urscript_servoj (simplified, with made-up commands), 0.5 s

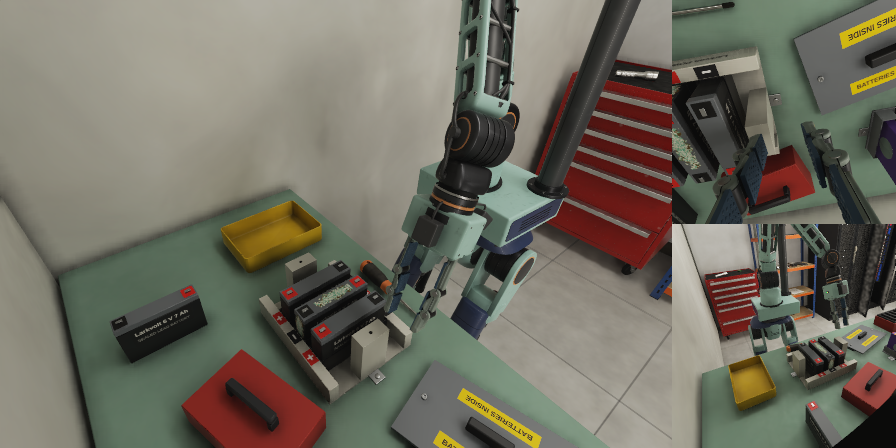R joints 4 15 41 127 -43 28 62, 435 220 164, 37 6 -93, -16 99 0, 42. Torso joints 402. Base. Camera 747 485 636, -44 -66 -61, -83 55 0
servoj([0.0637, 0.2585, 0.7222, 2.2147, -0.7568, 0.4918, 1.0805])
rq_move(178)
set_torso([0.402])
set_base([0.000, 0.000, 0.0000])

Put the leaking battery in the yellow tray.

servoj([0.4155, 0.1568, 0.7275, 2.3018, -0.4949, 0.3899, 0.6345])
